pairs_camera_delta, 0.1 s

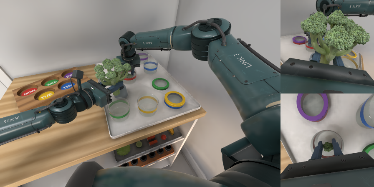R -65 -107 670, -8 52 85, 97 -17 19, 31. L -96 -47 483, 62 -46 64, 78 43 -45, 33. Base. Head -21 43. Camera 1264, 0 -73 -69

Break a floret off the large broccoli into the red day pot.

R: position x=+0 y=+0 z=-1 grip=-10 | L: position x=+0 y=+0 z=+0 grip=-13 | base forward=+0 left=+0 turn_left=+0.0
